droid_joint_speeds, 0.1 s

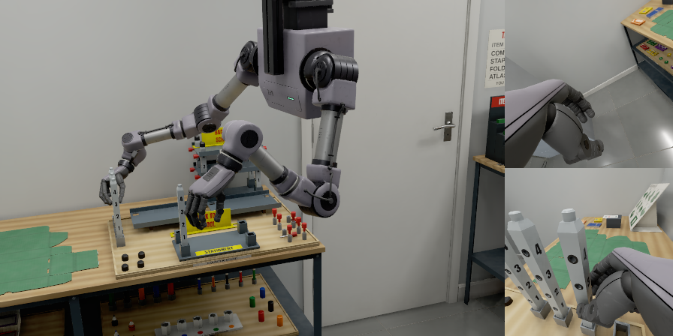R joints 16 42 53 92 -54 -21, 510 -512 975, 13 63 -77, 98 -20 0, 20, tips 15 28 124, 22 62 126, 5 63 125, -11 40 66, -27 38 60. L joints 13 12 127 11 -102 7, 480 310 1185, 0 0 -100, -100 0 0, 38, tips 15 -21 124, 23 -73 125, 5 -73 125, -13 -74 122, -34 -74 109. Torso joints 661. Base. Camera 977 1534 1738, -43 -85 -31, -88 47 -4

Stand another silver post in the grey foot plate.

[0.00, 0.00, 0.00, 0.00, 0.00, 0.00, 0.97, 0.000, 0.000, 0.000, 0.009, 0.025, -0.009, 0.000, -0.014, 0.000, 0.000, 0.000, 0.000, 0.000, 0.000, 0.000, 0.00, 0.00, 0.00, 0.00, 0.00, 0.00, 0.61, 0.000, 0.000, 0.000, 0.000, 0.000, 0.000, 0.000, 0.000, 0.000, 0.000, 0.000, 0.000, 0.000, 0.000, 0.000, 0.000, 0.000, 0.000, 0.00]
